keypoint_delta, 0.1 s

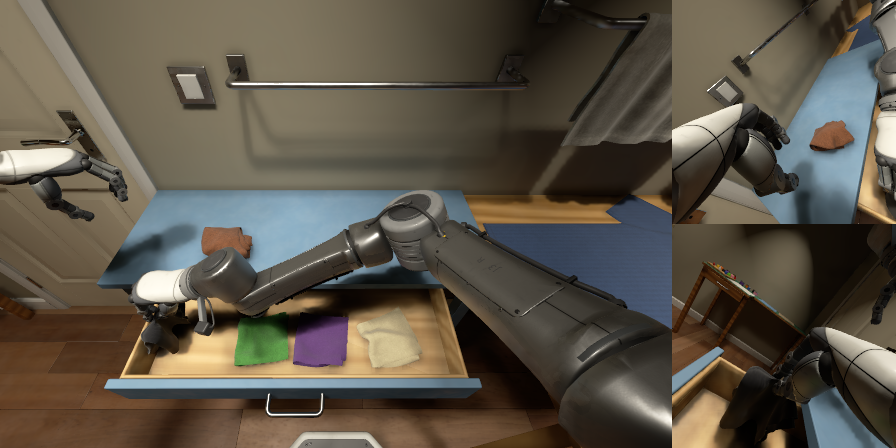R -379 562 264, -44 90 1, -90 -44 3, 0, tips 17 40 135, 26 55 136, 6 58 136, -11 51 132. L -443 370 393, 11 99 13, -63 17 -76, 47, tips 13 -19 134, 25 -82 135, 7 -82 135, -11 -83 131. Base. Head 0 47. Camera 1412, 0 73 68, 100 0 0

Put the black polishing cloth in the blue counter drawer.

R503504501496499499504503499t502515495i498493497m500494497r500500500 L500500500503499503497501497t500500500i500500500m500500500r500500500 B500500500 E499500
